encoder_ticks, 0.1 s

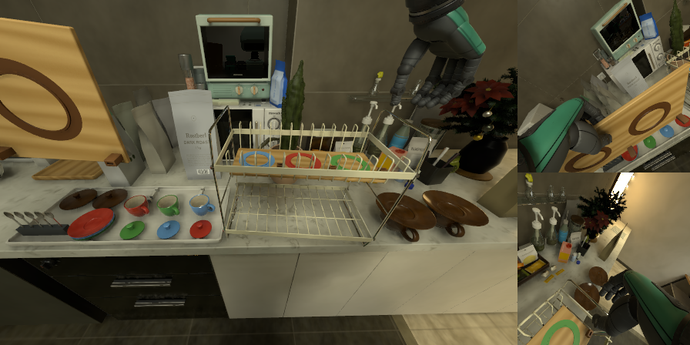R joints 148 40 -117 86 92 -115 113, 503 -297 389, 8 4 -100, 12 -99 -3, 34, tips 15 22 125, 21 71 126, 4 72 125, -13 72 122, -28 74 109. L joints 148 78 -85 99 94 -104 21, 387 400 473, 8 1 -100, -100 0 -8, 2, tips 14 -37 125, 22 -54 125, 5 -54 125, -12 -54 120, -27 -55 108. Torso joints 261. Base. Head 0 30. Camera 138 0 470, 81 0 -59, 0 -100 0
3728,2504,711,3022,3091,741,3339,34,15,22,125,21,71,126,4,72,125,-13,72,122,-28,74,109,3736,2935,1077,3170,3119,859,2286,2,14,-37,125,22,-54,125,5,-54,125,-12,-54,120,-27,-55,108,261,0,0,2048,2049,2386

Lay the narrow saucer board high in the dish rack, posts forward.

3744,2468,660,2979,3112,731,3402,34,15,23,124,21,71,126,4,72,125,-13,71,122,-28,74,109,3737,2934,1078,3168,3120,858,2286,0,15,-67,112,20,-41,119,5,-43,119,-12,-51,119,-27,-55,108,261,0,0,2048,2049,2387
